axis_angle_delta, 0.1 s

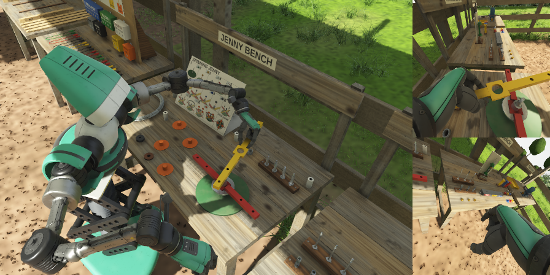R 556 -441 284, 0 0 -100, 100 9 0, 42, tips 15 7 125, 15 86 125, 6 43 74, -10 41 65, -21 39 59. L 642 134 208, -17 -53 -83, -94 33 -1, 10, tips 15 -28 124, 17 -62 125, 7 -45 63, -10 -42 56, -22 -42 51. Base. Camera 644 -799 1081, -13 73 -67, 98 18 0

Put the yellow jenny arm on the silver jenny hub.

right position: 0.0 0.0 0.0; gripper: 4.2; thumb: 0.0 0.0 0.0; index: 0.0 0.0 0.0; middle: 0.0 0.0 0.0; ring: 0.0 0.0 0.0; little: 0.0 0.0 0.0
left position: -2.1 -3.6 1.3; rotation: -0.06 0.04 -1.00 10.5; gripper: 0.0; thumb: 0.4 -2.3 -0.8; index: 0.3 2.2 -0.9; middle: 0.0 0.0 0.0; ring: 0.0 0.0 0.0; little: 0.1 0.1 0.1
base: 0.0 0.0 0.0
